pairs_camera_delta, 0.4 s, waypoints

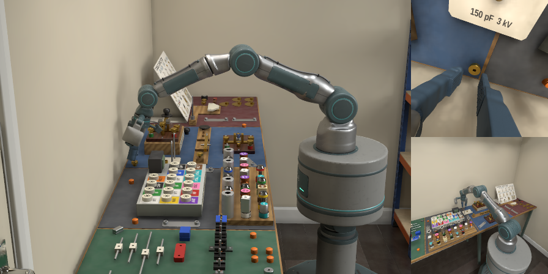R -281 76 2352, -27 91 31, -4 31 -95, 33. Base. Camera 1626, -1 -95 -32

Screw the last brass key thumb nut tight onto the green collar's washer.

position x=+1 y=+23 z=+9 rotation rx=+0.0 ry=+0.0 rz=-0.1 grip=-4 | base forward=+0 left=+0 turn_left=+0.0
